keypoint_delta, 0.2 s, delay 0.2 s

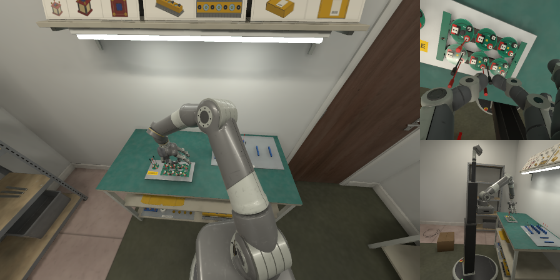R -231 746 528, 11 99 3, 97 -11 22, 5, tips 0 -15 175, 30 94 176, 0 13 178, -30 95 176. Base. Head -7 46. Camera 896, 0 72 70, 100 0 0

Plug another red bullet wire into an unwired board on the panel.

R504466502493502498506500503t500497500i500517491m500504500r500519490 B500500500
